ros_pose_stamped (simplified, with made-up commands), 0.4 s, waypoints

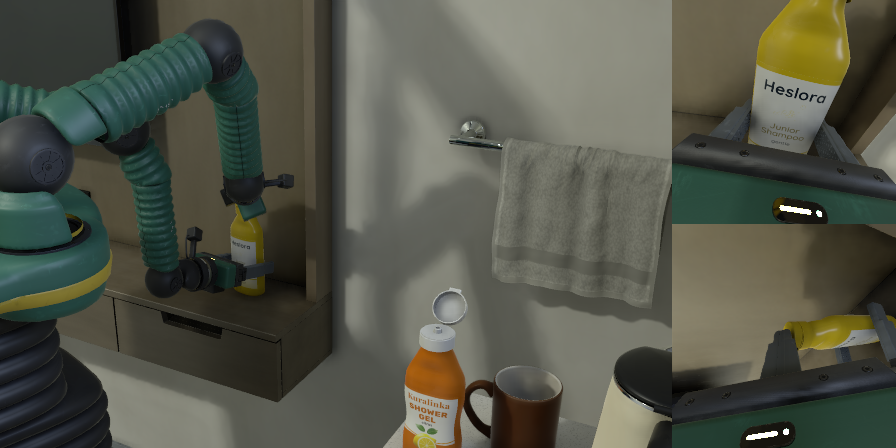R 628 127 954, 53 74 -42, 4 -52 -85, 0. L 653 142 791, 96 20 -21, 21 -98 0, 77. Base. Camera -347 -1232 1540, 62 69 -36, 74 -67 0
right_pose: {position: {x: 0.6281, y: 0.1266, z: 0.9541}, orientation: {x: -0.834, y: 0.118, z: -0.251, w: 0.477}}
right_gripper: {position: 0.0000}
left_pose: {position: {x: 0.6532, y: 0.1418, z: 0.7912}, orientation: {x: -0.775, y: -0.081, z: -0.624, w: 0.064}}
left_gripper: {position: 0.0766}
base: {forward: 0.0000, left: 0.0000, turn_left: 0.000}

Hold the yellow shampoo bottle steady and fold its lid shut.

right_pose: {position: {x: 0.6268, y: 0.1265, z: 0.9391}, orientation: {x: -0.841, y: 0.120, z: -0.245, w: 0.467}}
right_gripper: {position: 0.0004}
left_pose: {position: {x: 0.6531, y: 0.1413, z: 0.7929}, orientation: {x: -0.774, y: -0.082, z: -0.625, w: 0.063}}
left_gripper: {position: 0.0718}
base: {forward: -0.0001, left: -0.0001, turn_left: 0.000}
